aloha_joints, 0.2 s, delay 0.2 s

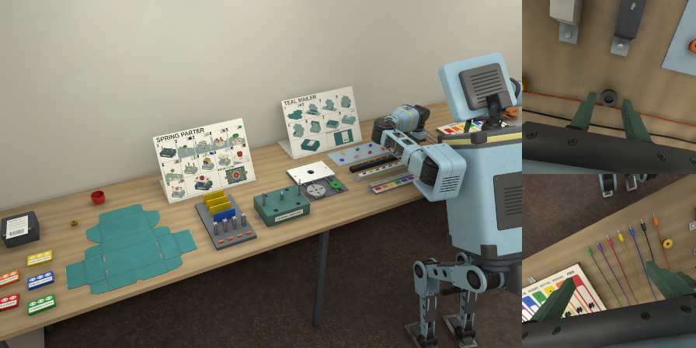R joints 143 46 -87 124 -68 97 -100, 395 -175 995, 0 0 -100, 0 100 0, 110. L joints 121 14 -93 80 90 -87 -12, 558 38 827, -1 1 -100, 98 21 0, 40. Torso joints 330. Base. Camera -1080 1171 2002, 80 -17 -58, -21 -98 -1
[2.115, 0.243, -1.628, 1.395, 1.566, -1.520, -0.212, 0.36, 2.500, 0.797, -1.514, 2.157, -1.179, 1.690, -1.750, 1.00, 0.330, 0.000, 0.000, 0.000]

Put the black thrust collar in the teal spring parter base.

[2.094, 0.239, -1.636, 1.389, 1.548, -1.504, -0.212, 0.36, 2.500, 0.798, -1.514, 2.158, -1.179, 1.690, -1.751, 1.00, 0.330, 0.000, 0.000, 0.000]
